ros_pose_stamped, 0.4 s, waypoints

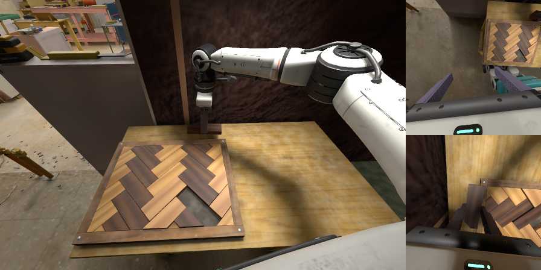R 577 -133 85, 1 0 -100, -96 29 -1, 45. L 360 377 449, 0 0 -100, 0 -100 0, 128. Base. Head -14 46. Camera 148 -19 489, 67 -17 -72, -24 -97 0
right_pose: {position: {x: 0.5773, y: -0.1327, z: 0.0854}, orientation: {x: -0.598, y: 0.802, z: -0.001, w: 0.003}}
right_gripper: {position: 0.0451}
left_pose: {position: {x: 0.3602, y: 0.3773, z: 0.4489}, orientation: {x: 1.000, y: 0.000, z: 0.000, w: 0.000}}
left_gripper: {position: 0.1280}
base: {forward: 0.0000, left: 0.0000, turn_left: 0.000}
head: {pan: -0.244, tilt: 0.802}

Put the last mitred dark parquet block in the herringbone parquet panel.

right_pose: {position: {x: 0.4986, y: -0.1074, z: 0.0950}, orientation: {x: -0.831, y: 0.556, z: 0.001, w: -0.003}}
right_gripper: {position: 0.0352}
left_pose: {position: {x: 0.3601, y: 0.3772, z: 0.4490}, orientation: {x: 1.000, y: 0.000, z: 0.000, w: 0.000}}
